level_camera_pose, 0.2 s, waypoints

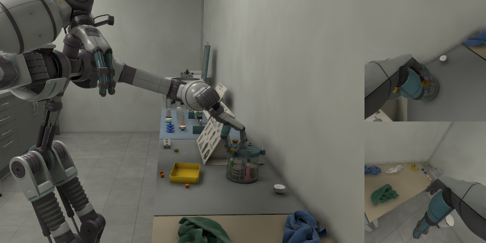R -231 119 902, 0 100 1, 51 1 -86, 119, tips 21 -14 152, 30 130 154, 6 130 155. L 229 449 1344, 0 100 0, -99 0 -12, 18, tips 23 -40 153, 33 -77 154, 9 -79 154. Base. Camera 1417, 0 24 97, 100 -1 0
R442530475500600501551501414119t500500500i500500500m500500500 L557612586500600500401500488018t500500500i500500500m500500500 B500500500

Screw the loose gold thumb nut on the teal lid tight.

R442530476500600501551501414119 L557612586500600500407500535003t500490497i500503499m500505499
